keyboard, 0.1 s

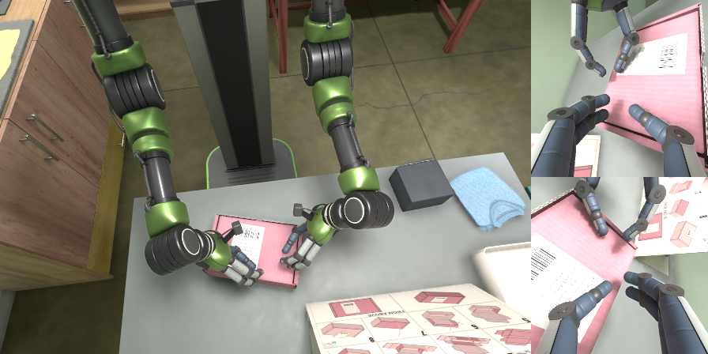R -65 723 125, 66 71 -25, 34 -58 -74, 16, tips 0 -19 146, 12 14 147, -12 15 147. L 19 725 161, -66 59 -46, -6 58 82, 26, tips 0 21 145, 12 -21 147, -12 -22 147. Base. Camera 819, -4 89 46, 100 5 0

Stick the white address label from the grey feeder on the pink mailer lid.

R> a12 w1 z6 L> z8
